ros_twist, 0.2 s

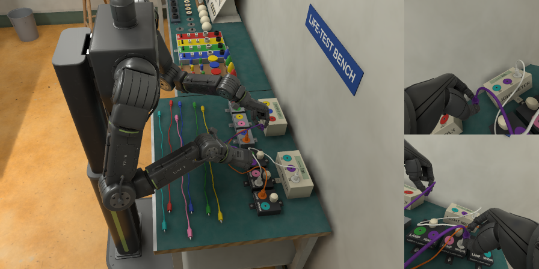R 393 -158 144, 25 29 -93, 96 -22 19, 2, tips 14 29 104, 20 49 106, 5 38 53, -8 36 47, -19 35 43. L 488 -6 162, 17 -32 -93, -98 2 -18, 2, tips 13 -30 104, 14 -50 105, 5 -38 53, -8 -36 47, -18 -35 42. Base. Camera 157 -894 1050, 8 70 -71, 99 -12 0

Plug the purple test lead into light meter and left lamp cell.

right_twist: {linear: {x: 0.049, y: 0.126, z: -0.033}, angular: {x: 0.71, y: 0.11, z: -0.12}}
right_gripper: {position: 0.000}
right_thumb: {thumb_x: -0.003, thumb_y: -0.013, thumb_z: 0.007}
right_index: {index_x: -0.003, index_y: 0.006, index_z: 0.004}
right_middle: {middle_x: 0.000, middle_y: 0.000, middle_z: 0.000}
right_ring: {ring_x: 0.000, ring_y: 0.000, ring_z: 0.000}
right_little: {little_x: 0.000, little_y: 0.000, little_z: 0.000}
left_twist: {linear: {x: 0.113, y: -0.184, z: -0.006}, angular: {x: -0.67, y: 0.29, z: -0.08}}
left_gripper: {position: 0.000}
left_thumb: {thumb_x: 0.000, thumb_y: 0.000, thumb_z: 0.000}
left_index: {index_x: 0.000, index_y: 0.000, index_z: 0.000}
left_middle: {middle_x: 0.000, middle_y: 0.000, middle_z: 0.000}
left_ring: {ring_x: 0.000, ring_y: 0.000, ring_z: 0.000}
left_little: {little_x: 0.000, little_y: 0.000, little_z: 0.000}
cmd_vel: {linear: {x: 0.000, y: 0.000}, angular: {z: 0.00}}
